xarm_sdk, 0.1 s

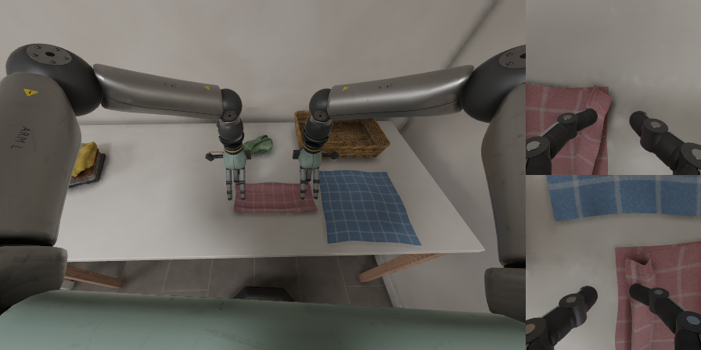R 572 -134 50, 0 1 -100, -100 -8 -1, 30, tips 0 -24 145, 23 103 129, 0 23 147, -23 102 129. L 558 117 50, 1 0 -100, 100 7 1, 30, tips 0 25 145, 23 -103 129, 0 -23 147, -23 -102 129. Base. Camera 131 3 612, 61 3 -79, 4 -100 0
right.set_servo_cartesian([571.5, -134.2, 50.3, -179.7, 0.6, -85.3])
right.set_gripper_position(199)
right.move_thumb(0.0, -24.5, 144.9)
right.move_index(23.0, 102.6, 129.2)
right.move_middle(0.0, 22.8, 147.0)
right.move_ring(-23.0, 102.4, 129.3)
left.set_servo_cartesian([557.9, 116.7, 49.5, 179.4, -0.2, 94.0])
left.set_gripper_position(202)
left.move_thumb(0.0, 24.7, 144.9)
left.move_index(23.0, -102.6, 128.9)
left.move_middle(0.0, -22.9, 146.7)
left.move_ring(-23.0, -102.5, 129.0)
base.move(0.0, 0.0, 0.0)

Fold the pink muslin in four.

right.set_servo_cartesian([552.5, -132.0, 52.5, -179.8, 0.6, -85.3])
right.set_gripper_position(201)
right.move_thumb(0.0, -24.7, 144.8)
right.move_index(23.0, 102.8, 129.5)
right.move_middle(0.0, 22.9, 146.9)
right.move_ring(-23.0, 101.6, 130.0)
left.set_servo_cartesian([545.2, 112.1, 51.6, 179.5, -0.3, 94.1])
left.set_gripper_position(204)
left.move_thumb(0.0, 24.9, 144.9)
left.move_index(23.0, -102.7, 128.8)
left.move_middle(0.0, -23.1, 146.6)
left.move_ring(-23.0, -101.8, 129.8)
